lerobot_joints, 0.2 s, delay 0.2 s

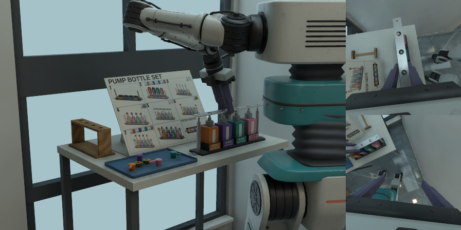R joints 150 47 -111 115 -44 98 -117, 315 -199 421, 0 0 -100, 0 -100 0, 128. L joints 109 59 -123 125 -95 48 8, 413 166 144, 20 -33 -92, -85 -53 0, 32. Torso joints 390. Base. Camera -1168 563 465, 97 -12 -21, -12 -99 0
{"right_j1.pos": 149.9, "right_j2.pos": 47.1, "right_j3.pos": -110.8, "right_j4.pos": 114.6, "right_j5.pos": -44.4, "right_j6.pos": 97.6, "right_j7.pos": -116.9, "right_grip.pos": 100, "left_j1.pos": 109.0, "left_j2.pos": 58.7, "left_j3.pos": -123.1, "left_j4.pos": 125.5, "left_j5.pos": -94.6, "left_j6.pos": 48.3, "left_j7.pos": 7.8, "left_grip.pos": 25, "t1.pos": 390.2, "forward.pos": 0.0, "left.pos": 0.0, "turn_left.pos": 0.0}

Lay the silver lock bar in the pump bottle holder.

{"right_j1.pos": 149.9, "right_j2.pos": 47.1, "right_j3.pos": -110.8, "right_j4.pos": 114.6, "right_j5.pos": -44.4, "right_j6.pos": 97.6, "right_j7.pos": -116.9, "right_grip.pos": 100, "left_j1.pos": 107.1, "left_j2.pos": 58.4, "left_j3.pos": -123.7, "left_j4.pos": 125.0, "left_j5.pos": -97.0, "left_j6.pos": 46.8, "left_j7.pos": 8.6, "left_grip.pos": 17, "t1.pos": 390.2, "forward.pos": 0.0, "left.pos": 0.0, "turn_left.pos": 0.0}
